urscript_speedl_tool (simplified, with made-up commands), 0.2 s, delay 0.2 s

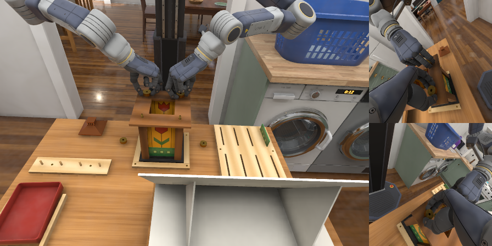R -101 389 581, 0 100 -1, 90 0 43, 18, tips 17 29 124, 24 62 124, 5 63 125, -10 41 57, -21 41 53. L 11 390 580, 1 100 0, 96 -1 27, 19, tips 15 -30 124, 24 -64 125, 5 -64 124, -10 -41 57, -21 -40 53. Base. Camera 577, 4 67 74, 100 -6 0

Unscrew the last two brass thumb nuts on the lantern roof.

right: speedl(in_tool([0.003, 0.000, -0.004, 0.01, -0.04, -1.96]), a=5)
right: rq_move(245)
right: set_thumb([0.000, 0.000, 0.000])
right: set_index([0.000, 0.000, 0.000])
right: set_middle([0.000, 0.000, 0.000])
right: set_ring([0.000, 0.000, 0.000])
right: set_little([0.000, 0.000, 0.000])
left: speedl(in_tool([0.002, 0.000, -0.001, 0.01, -0.02, -1.92]), a=5)
left: rq_move(244)
left: set_thumb([0.000, 0.000, 0.000])
left: set_index([0.000, 0.000, 0.000])
left: set_middle([0.000, 0.000, 0.000])
left: set_ring([-0.004, -0.007, -0.005])
left: set_little([0.000, 0.000, 0.000])
set_base([0.000, 0.000, 0.00])
